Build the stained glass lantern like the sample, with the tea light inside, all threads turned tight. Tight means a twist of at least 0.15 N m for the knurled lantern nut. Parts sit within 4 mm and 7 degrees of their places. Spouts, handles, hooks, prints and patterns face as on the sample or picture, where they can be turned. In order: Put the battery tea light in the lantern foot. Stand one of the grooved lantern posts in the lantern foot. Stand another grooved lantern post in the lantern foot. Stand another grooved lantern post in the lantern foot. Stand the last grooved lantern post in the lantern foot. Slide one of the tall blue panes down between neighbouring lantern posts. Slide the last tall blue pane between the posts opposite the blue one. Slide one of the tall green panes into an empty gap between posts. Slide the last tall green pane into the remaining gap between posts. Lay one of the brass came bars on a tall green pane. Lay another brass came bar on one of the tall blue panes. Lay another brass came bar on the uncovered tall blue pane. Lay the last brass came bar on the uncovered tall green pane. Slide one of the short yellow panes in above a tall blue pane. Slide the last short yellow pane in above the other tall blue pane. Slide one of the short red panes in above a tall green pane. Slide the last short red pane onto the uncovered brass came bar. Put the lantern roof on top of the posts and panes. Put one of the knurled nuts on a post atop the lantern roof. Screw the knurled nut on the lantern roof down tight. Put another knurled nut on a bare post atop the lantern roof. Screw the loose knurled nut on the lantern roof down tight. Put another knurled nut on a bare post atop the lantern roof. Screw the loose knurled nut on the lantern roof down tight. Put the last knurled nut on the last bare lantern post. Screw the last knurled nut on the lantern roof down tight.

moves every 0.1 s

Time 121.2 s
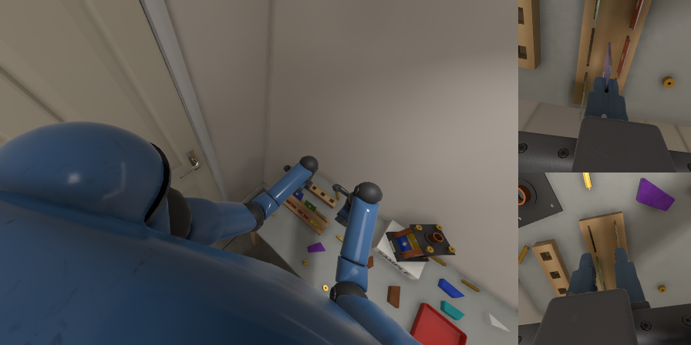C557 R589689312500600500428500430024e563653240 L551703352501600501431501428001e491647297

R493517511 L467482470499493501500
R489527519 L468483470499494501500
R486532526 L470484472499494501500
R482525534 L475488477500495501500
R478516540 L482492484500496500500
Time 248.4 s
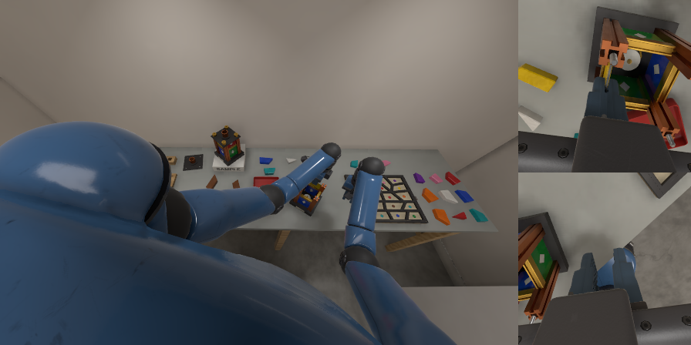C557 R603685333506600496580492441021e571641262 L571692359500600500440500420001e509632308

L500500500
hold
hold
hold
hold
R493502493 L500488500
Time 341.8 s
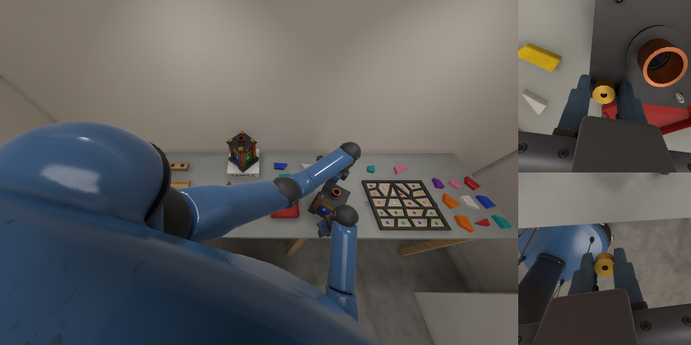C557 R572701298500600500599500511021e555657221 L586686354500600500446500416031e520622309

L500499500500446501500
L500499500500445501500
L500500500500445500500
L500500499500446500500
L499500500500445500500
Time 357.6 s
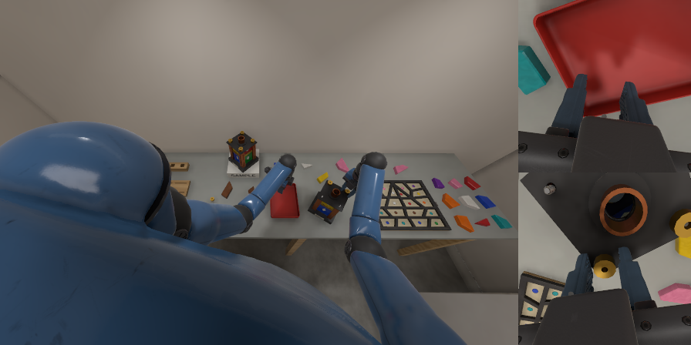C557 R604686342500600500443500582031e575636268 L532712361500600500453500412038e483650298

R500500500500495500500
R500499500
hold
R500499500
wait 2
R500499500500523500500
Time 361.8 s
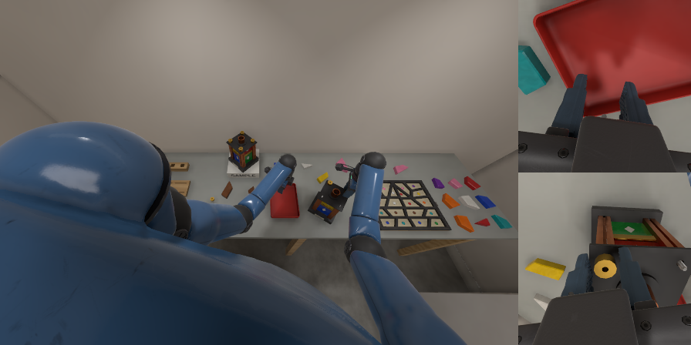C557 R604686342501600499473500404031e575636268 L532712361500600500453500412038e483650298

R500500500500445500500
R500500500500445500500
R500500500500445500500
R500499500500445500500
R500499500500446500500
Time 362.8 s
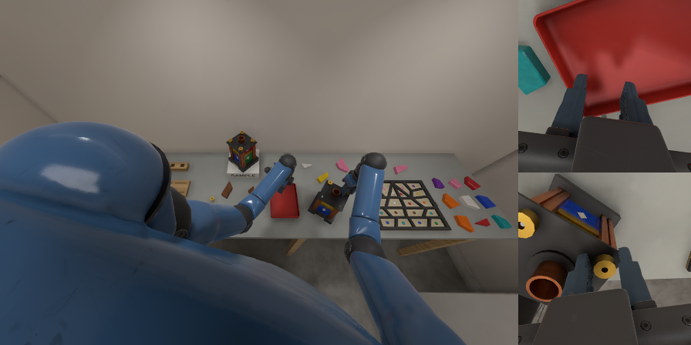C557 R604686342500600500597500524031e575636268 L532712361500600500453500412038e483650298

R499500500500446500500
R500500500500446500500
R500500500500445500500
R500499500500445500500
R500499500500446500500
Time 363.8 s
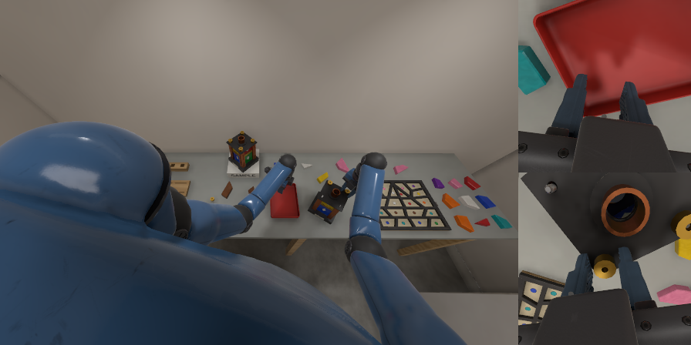C557 R604686342500600500441500581031e575636268 L532712361500600500453500412038e483650298

R500500500500494500500
hold
hold
hold
hold
R499500500500524500500
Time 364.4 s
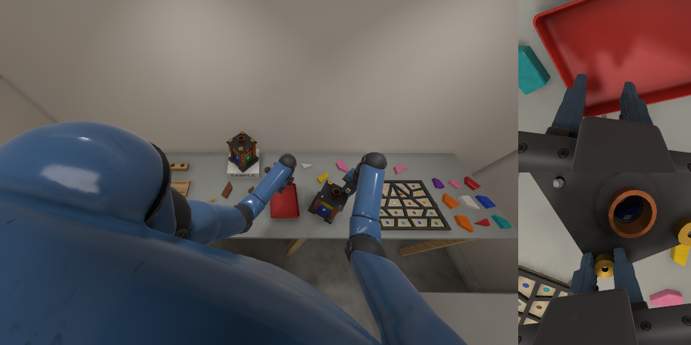C557 R604686342500600500441500580022e575636268 L532712361500600500453500412038e483650298

R499500500500547500500
R499500500500554500500
R500500500500554500500
R500500500500554500500
R500500500500555500500
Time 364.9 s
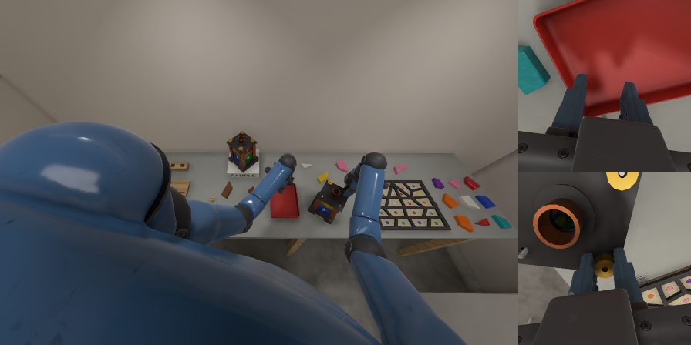C557 R604686342500600500538500592022e575636268 L532712361500600500453500412038e483650298

R500500500500555500500
R500500500500555500500
R500500500500555500500
R500500501500555500500
R500500501500554500500
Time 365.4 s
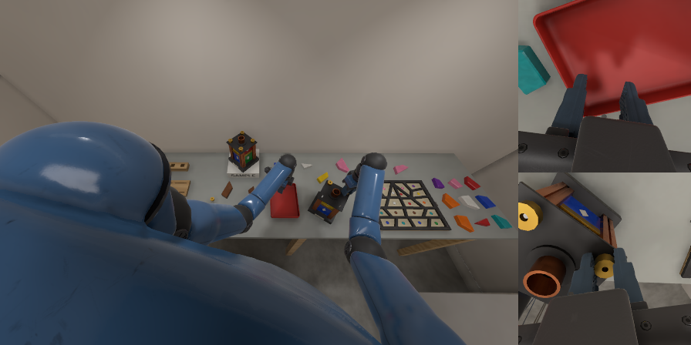C557 R604686342500600500599500513022e575636268 L532712361500600500453500412038e483650298

R500500501500554500500
R500500500500555500500
R500500500500555500500
R500500500500555500500
R500500500500555500500
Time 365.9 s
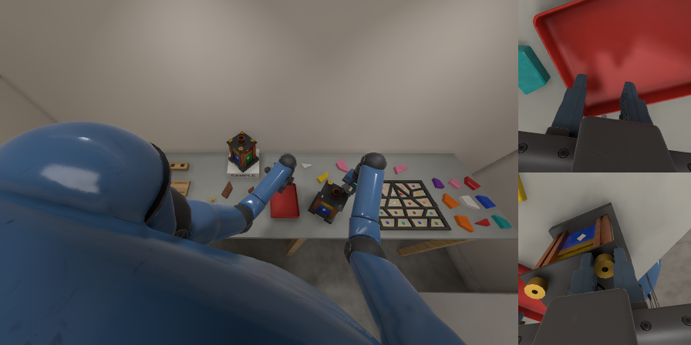C557 R604686342500600500561500421022e575636268 L532712361500600500453500412038e483650298

R500500500500555500500
R500500500500555500500
R500500500500555500500
R500500500500555500500
R500500500500554500500
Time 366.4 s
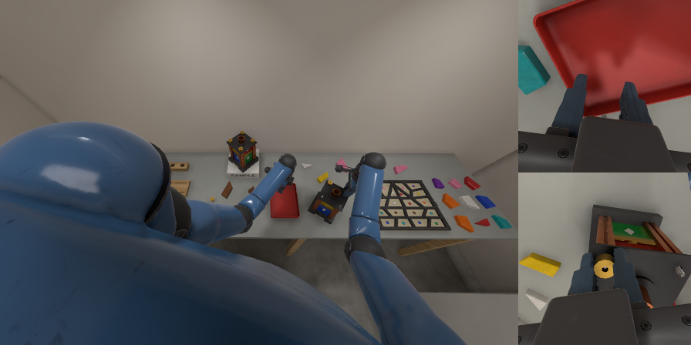C557 R604687342500600500461500408022e575636268 L532712361500600500453500412038e483650298

R500500500500554500500
R500500500500555500500
R500500500500555500500
R500500500500555500500
R500500500500551500510
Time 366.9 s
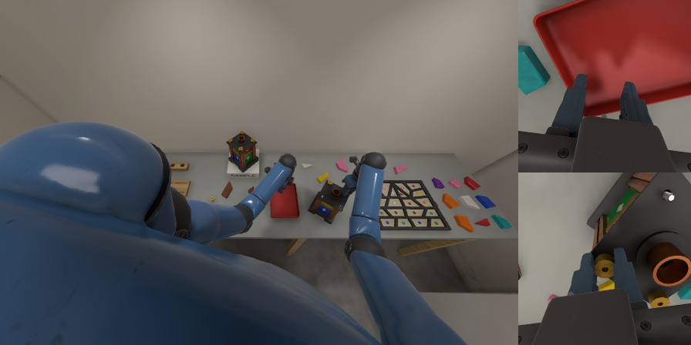C557 R604687342500600500401500486022e575636268 L532712361500600500453500412038e483650298

R500500500500531500500
R500500500500507500500
R500500500500478500500
R500500499500456500500
R500500499500447500500
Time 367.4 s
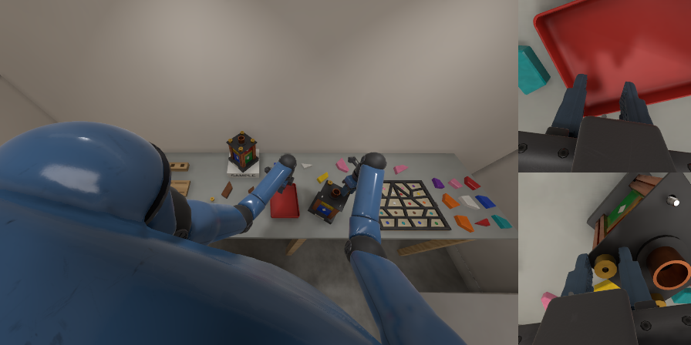C557 R604687342500600499408500460032e575636268 L532712361500600500453500412038e483650298

R500500500500445500500
R499500500500445500500
R500500500500445500500
R500500499500445500500
R500500499500445500500
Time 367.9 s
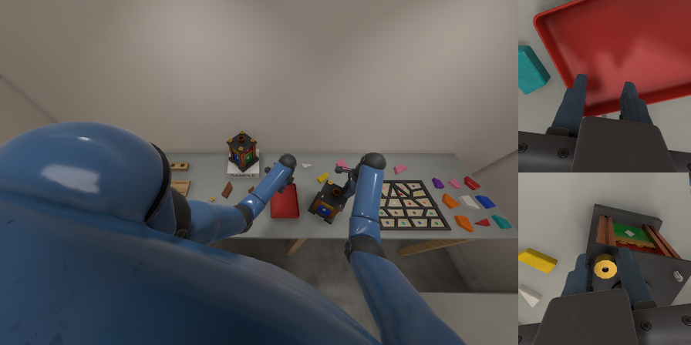C557 R604687342500600500489500401032e575636268 L532712361500600500453500412038e483650298

R500500500500446500500
R501500500500446500500
R501500500500445500500
R500500500500445500500
R500500500500445500500
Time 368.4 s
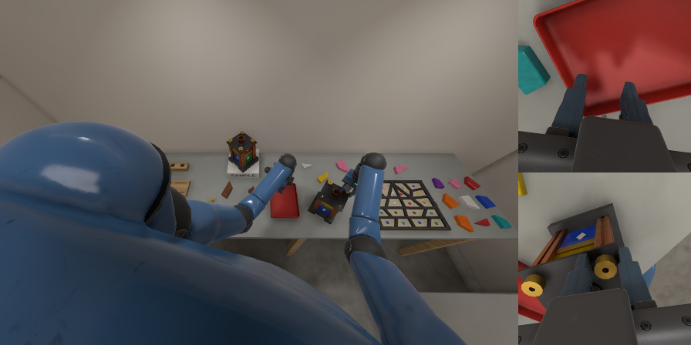C557 R604687342500600500580500440032e575636268 L532712361500600500453500412038e483650298

R500500500500445499500
R500500500500445499500
R500500499500445500500
R500500499500446500500
R500500500500446500500
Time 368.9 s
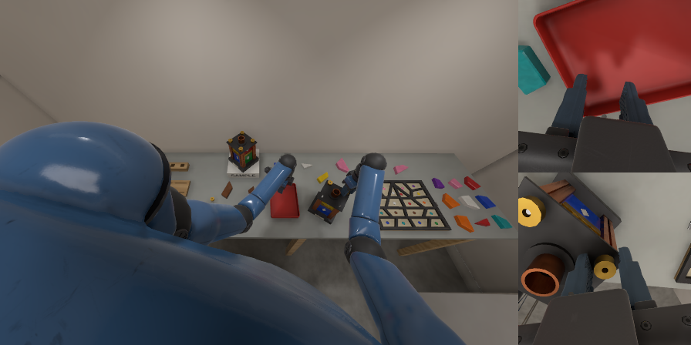C557 R604687342500600501592500539032e575636267 L532712361500600500453500412038e483650298

R500500500500445500500
R500500499500445500500
R500500499500445500500
R500500500500445500500
R501500500500446500500
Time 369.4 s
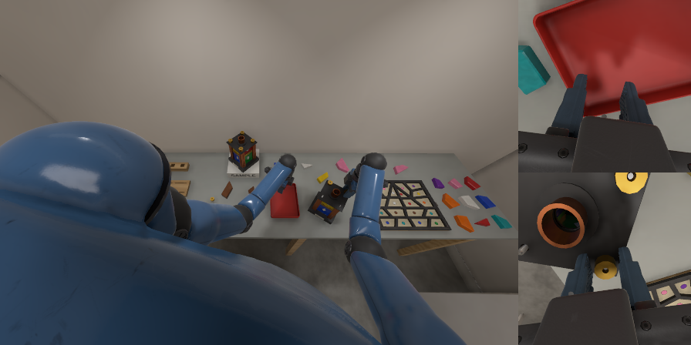C557 R604687342499600500512500599032e575636268 L532712361500600500453500412038e483650298

R500500500500446500500
R500500500500445500500
R500500500501448500468
R500500500501466500500
R500500500500484500500
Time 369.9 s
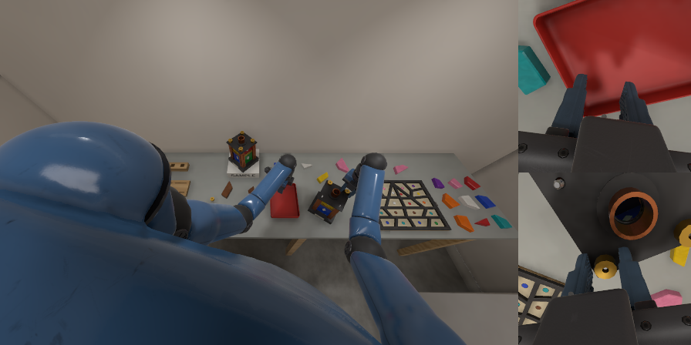C557 R604687342500600500435500576032e575636268 L532712361500600500453500412038e483650298

hold
hold
hold
hold
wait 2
R500500500500523500500
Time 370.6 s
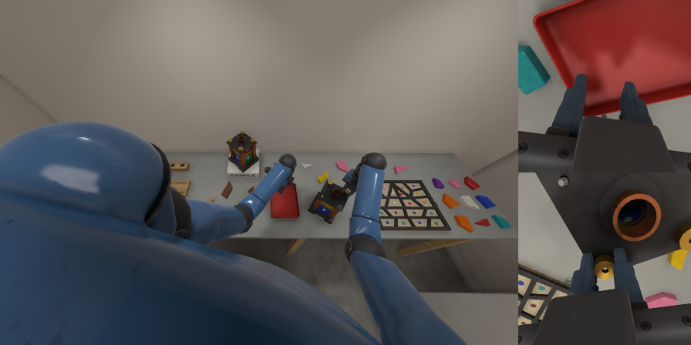C557 R604687342499600500436500577022e575636268 L532712361500600500453500412038e483650298

R500500500500546500500
R500500500500554500500
R500500500500555500500
R500500500500555500500
R500500500500555500500
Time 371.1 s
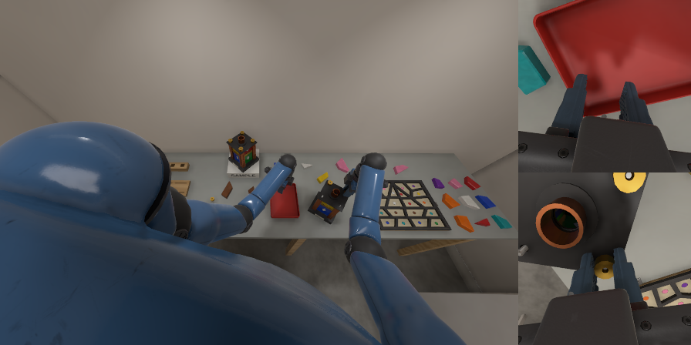C557 R604687342500600500533500594022e575636268 L532712361500600500453500412038e483650298

R500500500500555500500
R500500500500555500500
R500500500500555500500
R500500500500555500500
R500500500500555500500
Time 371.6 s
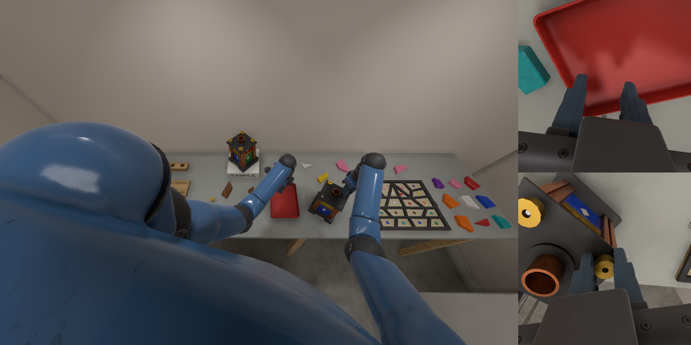C557 R604687342500600500598500519022e575636268 L532712361500600500453500412038e483650298

R500500500500555500500
R500500500500555500500
R500500500500555499500
R500500500500555499500
R500500500500555499500
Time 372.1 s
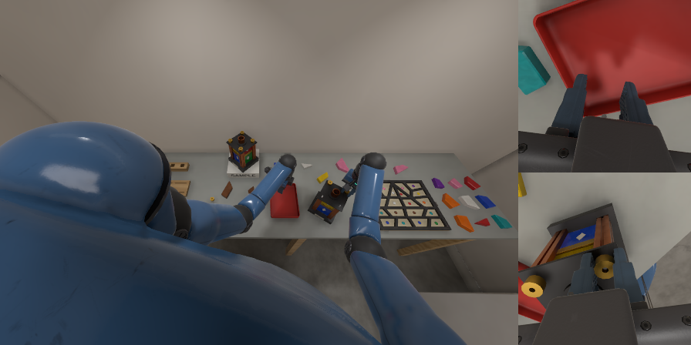C557 R604687342500600500565500424022e575636268 L532712361500600500453500412038e483650298

R500500500500555499500 L500500500
R500501500500555500500
R500501500500555500500
R500501500500555500500
R500501500500555500500
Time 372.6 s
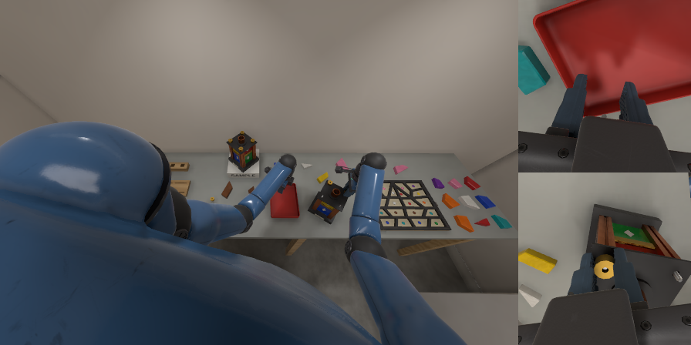C557 R604687342500600500468500405022e575636268 L532712361500600500453500412038e483650298

R500501500500552500500
R500501500500533500500
hold
hold
hold
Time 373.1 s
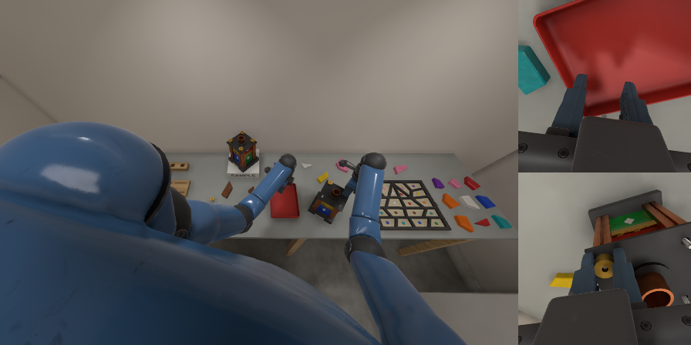C557 R604687342500600500435500424020e575636268 L532712361500600500453500412038e483650298

R500501500499522500500
R500501500499540500500
R500501500500530500500
R500501499500512500500
hold
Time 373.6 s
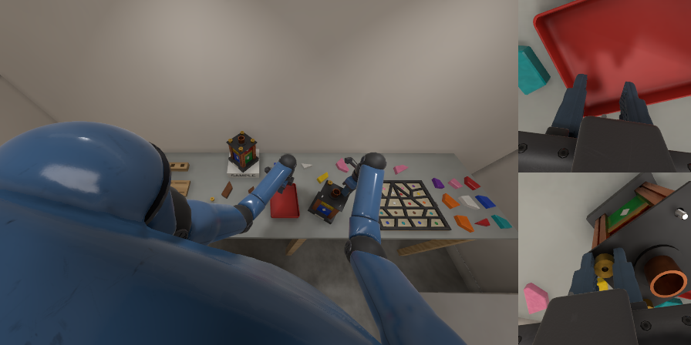C557 R604687342500600500411500454021e575636268 L532712361500600500453500412038e483650298

hold
R500501499500523500500
R500501499500541500500
R500501499499530500500
hold
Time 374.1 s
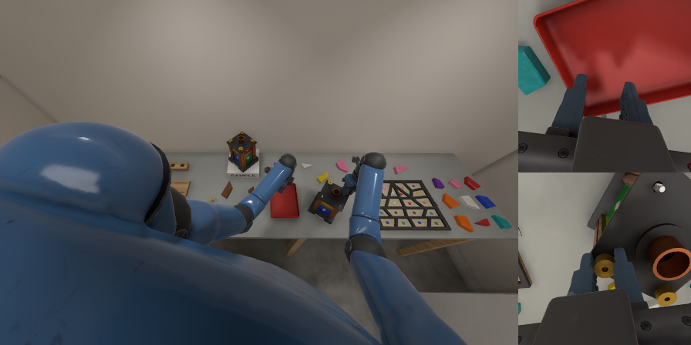C557 R604687342500600500400500490022e575636268 L532712361500600500453500412038e483650298

R500501499500503500500
hold
hold
R500501499500500500510
hold
hold
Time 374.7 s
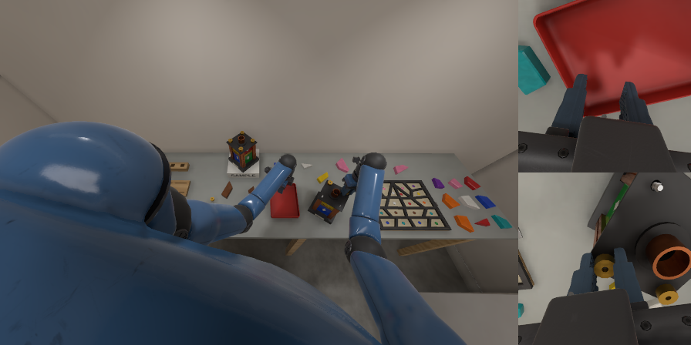C557 R604687342500600500400500492028e575636268 L532712361500600500453500412038e483650298

hold
R501501500
hold
hold
R501491500 L491500499500496500500
R500480500 L481500497500492500500
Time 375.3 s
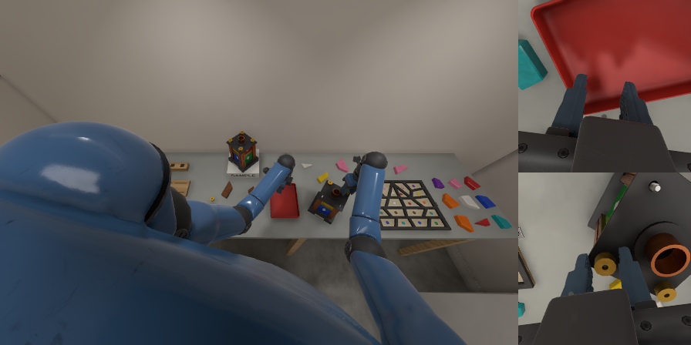C557 R604684342500600500400500492032e574636268 L529712361500600500457500410038e482650297

R495467503 L471500495500488500500
R488461505500500500503 L464499494500485500500
R476467507 L467499494500487500500
R464479508499500500505 L476500496500490500500
R460495503 L488501498
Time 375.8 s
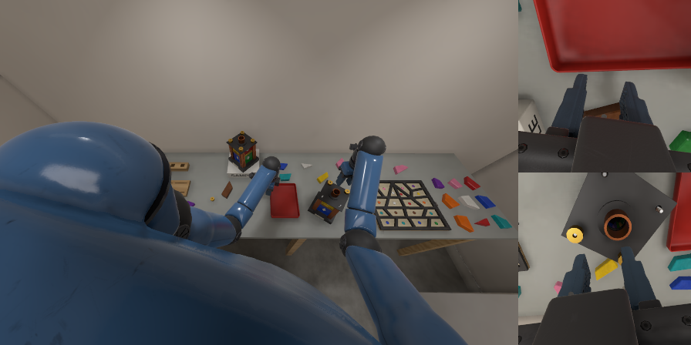C557 R592669345500600500400500492037e572634272 L515712359501600500478500403038e474654290

R461509497 L497500500
R470515493
R480513493
R490507496
R497502499
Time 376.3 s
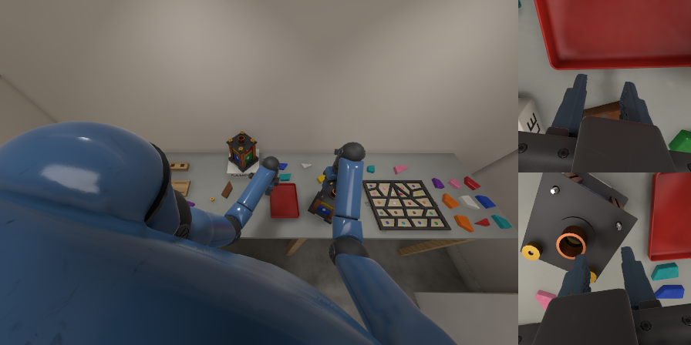C557 R580675343500600499400500492037e564639268 L514712358500600500477500403038e473654290

hold
hold
hold
hold
B500501502
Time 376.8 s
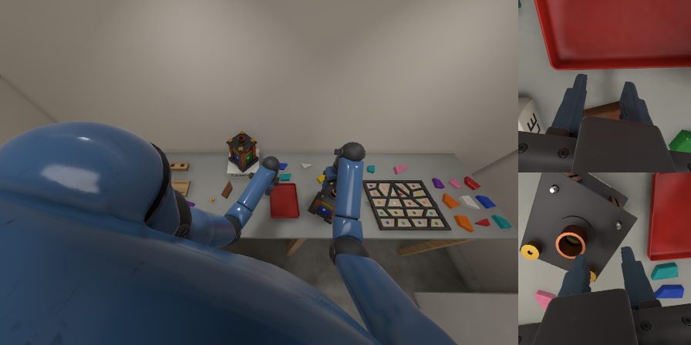C557 R580675343500600499400500492037e564638268 L514712358500600500477500403038e473654290

B498506510
B496512522
B493518533
B491523543
B489529552
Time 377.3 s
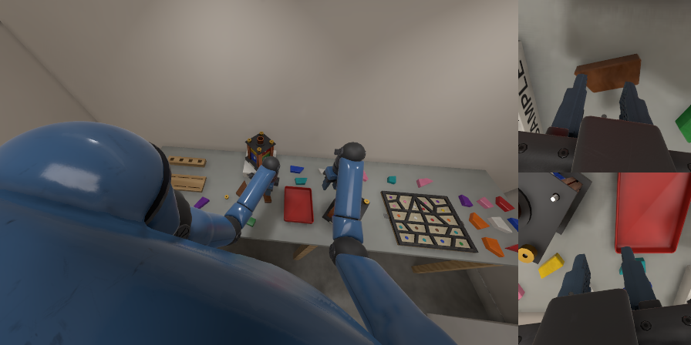C557 R579675342500600499400499492037e566638266 L514712358500600500477500403038e475654290

B488533560
B486535566
R499499499 B484537572
B483539575
B483541577
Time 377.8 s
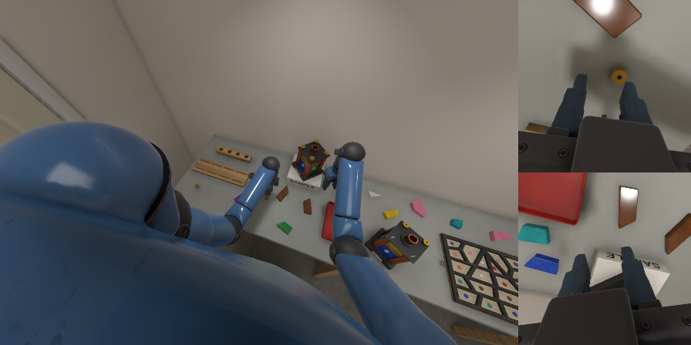C557 R579675342500600499400500492037e567638265 L514712358500600500477500403038e477654290

B483541576
B484539574
B485537571
B486535567
B488532560
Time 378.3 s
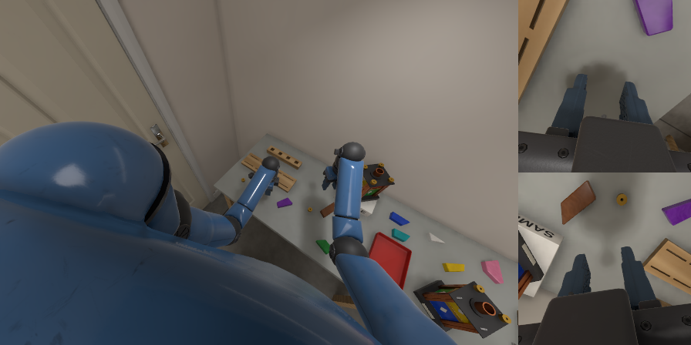C557 R580675342500600499400500492037e568638265 L514712358500600500477500403038e477654289

B489527552
B491522542
B494517532
B497512522
B499505510
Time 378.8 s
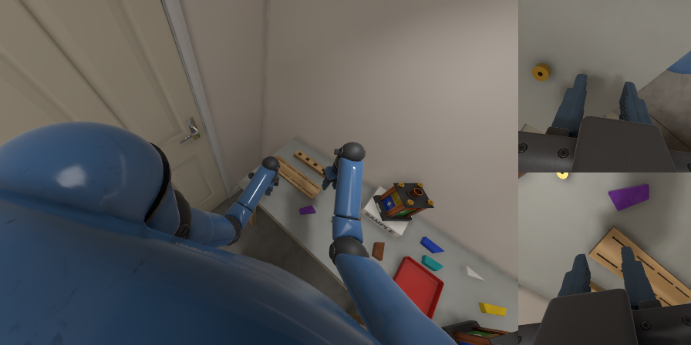C557 R580674342500600499400500492037e566638267 L515712358501600500477500403038e475654290

hold
hold
hold
hold
hold
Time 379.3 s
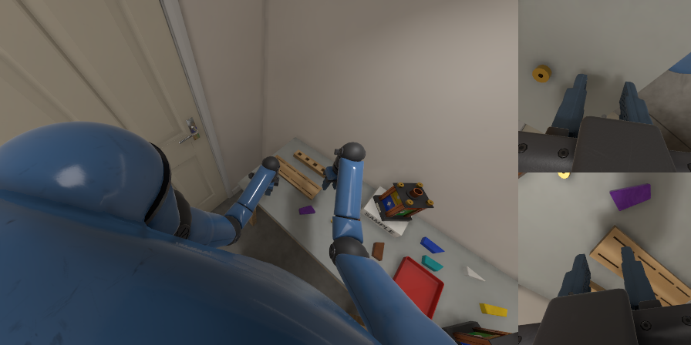C557 R579675343500600499400500492037e564639268 L514712359500600500477500403038e473654290

hold
hold
hold
hold
R504507495500497500500
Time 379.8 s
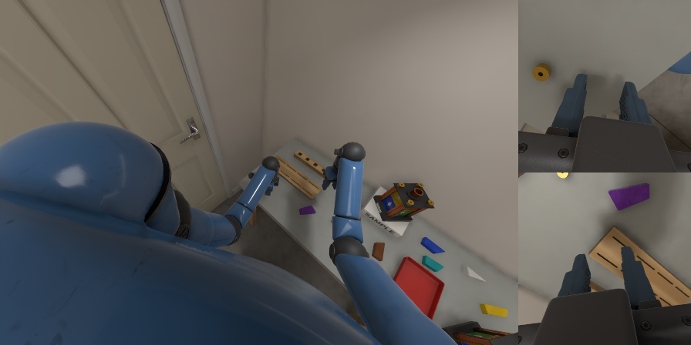C557 R580675342500600499400500491037e564639268 L514712358500600500477500403038e473654290

R507516490500493500500
R511525485500490500500
R514532481500487500500
R516536478500486500500
R517536478501485500500
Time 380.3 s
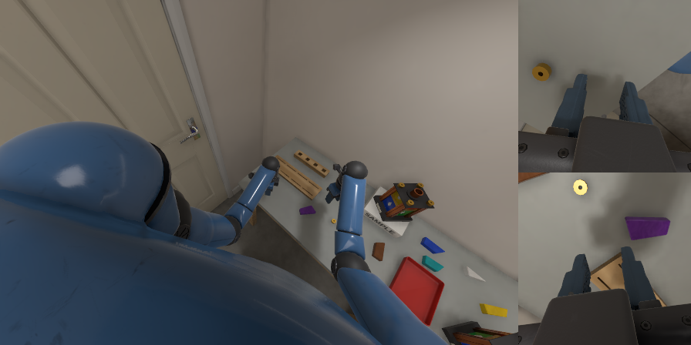C557 R587691333500600499405500469037e565645258 L514712358500600500477500403038e473654290

R517536478501485500500
R516536478500485500500
R516536479500485500500
R515534480500486500500
R512527484500489500500
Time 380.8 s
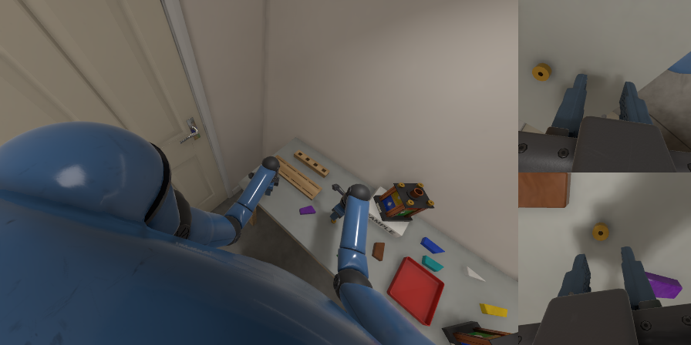C557 R596711321499600499417499444037e566650248 L514712358500600500477500403038e473654290

R508518488501492500500
R504509494
R501503498500499499500
R500500500
hold
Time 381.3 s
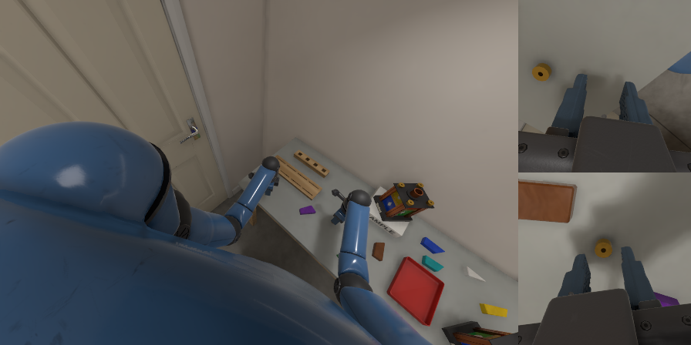C557 R597715319500600500420500440037e566651245 L514712358500600500477500403038e473654290

R500499500
hold
R500503500
R500510502
R499516503
R499520502
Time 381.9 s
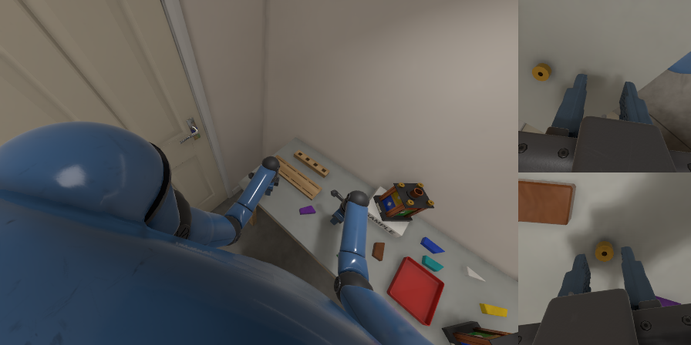C557 R597719320500600500420500440037e567650246 L514712358500600500477500403038e473654290

R500519501
R500514501
R500508500
hold
hold
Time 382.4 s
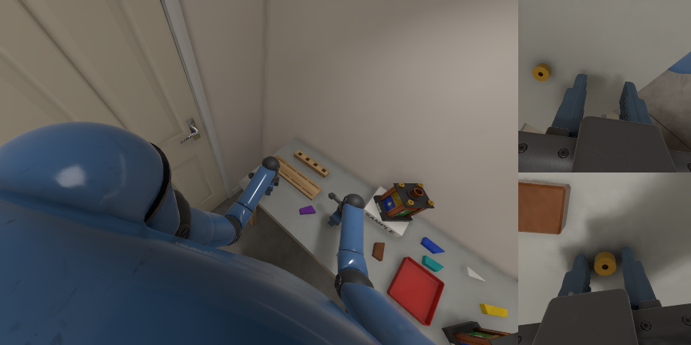C557 R597725320500600500420500440037e567649248 L514712358500600500477500403038e473654290

hold
R500500500500501500463
hold
hold
hold
hold
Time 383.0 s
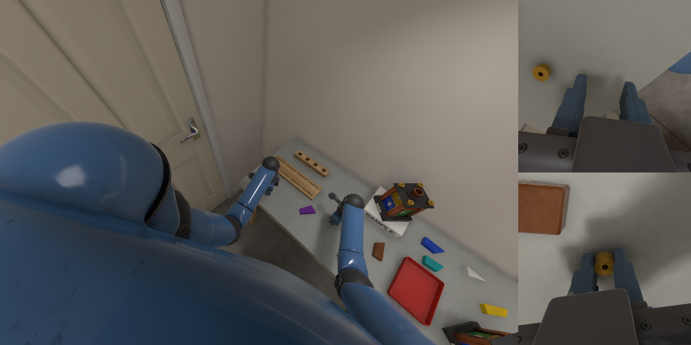C557 R597725320500600500420500441021e567649248 L514712358500600500477500403038e473654290

hold
hold
hold
R500492500 L500501511500496500500
R500482500 L499503523500492500500
R500473500 L499504536500488500500
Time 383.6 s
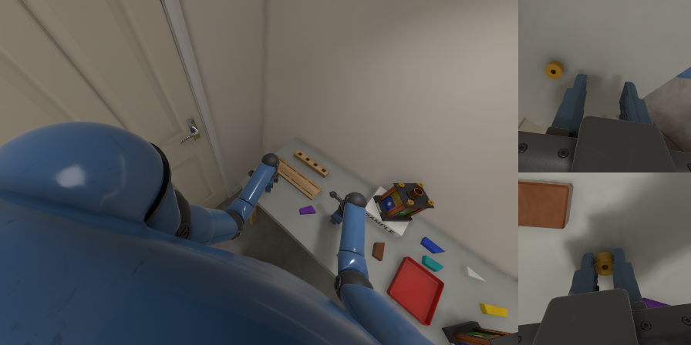C557 R597720320500600500420500441020e567650247 L514713365500600500486500401038e475653294

R500468500 L499505543500485500500
R500471500 L499503538500487500500
R500479500 L499502527500490500500
R500489500 L500501514
hold
